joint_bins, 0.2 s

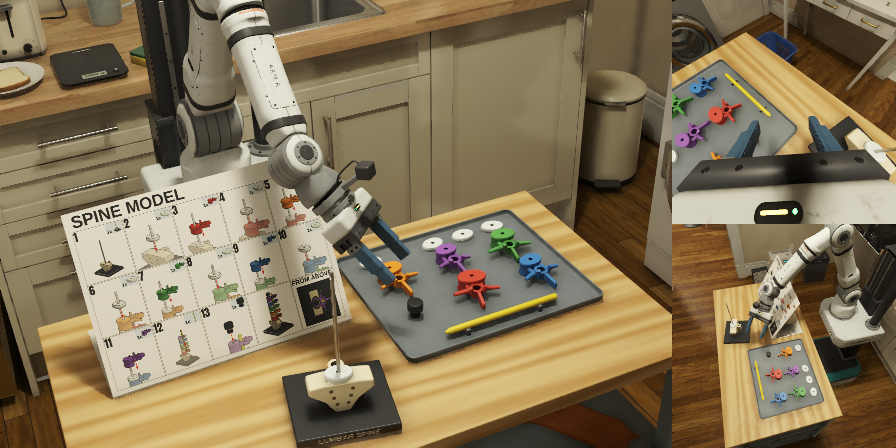R joints -3 19 116 -104 -29 -111, 625 136 1006, 50 50 -71, 75 -66 7, 69. Torso joints 464. Base. Camera 1769 -372 1893, -79 29 -54, 38 92 -6

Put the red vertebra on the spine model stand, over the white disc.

125 136 118 111 104 115 161 128 128 128 128
